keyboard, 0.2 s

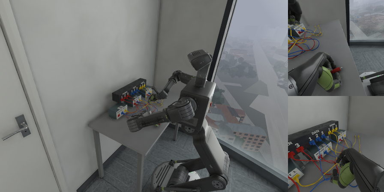R 78 712 1275, -63 77 12, 19 0 98, 11, tips 18 28 106, 18 66 108, 6 43 75, -10 41 66, -22 39 60. L 176 864 1096, 39 91 -10, -27 0 -96, 9, tips 18 -30 106, 18 -64 107, 6 -44 74, -10 -41 66, -21 -39 59. Base. Camera 1609, 2 46 89, 100 -5 0

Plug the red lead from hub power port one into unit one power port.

R> x1
